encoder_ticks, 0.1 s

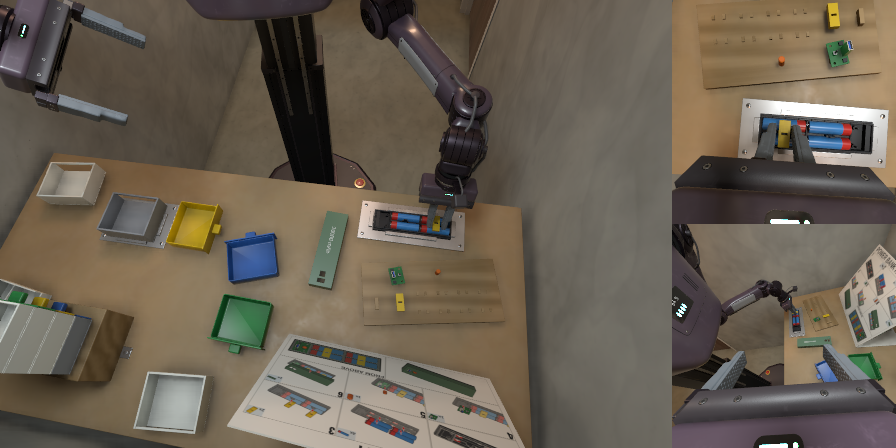R joints -38 73 59 141 -69 45 -109, 300 -173 449, 1 81 -59, 97 -14 -19, 110. L joints -21 -1 29 105 -48 -61 9, 370 324 42, 34 -7 -94, -21 -98 0, 22. Torso joints 874. Base. Camera 692 113 806, -40 -3 -92, 4 100 -5
1612,2884,2724,3648,1264,2562,812,110,1811,2032,2379,3245,1502,1358,2147,22,874,0,0,2048

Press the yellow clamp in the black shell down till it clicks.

1612,2882,2725,3649,1262,2562,812,110,1817,2025,2386,3254,1484,1346,2157,30,874,0,0,2048
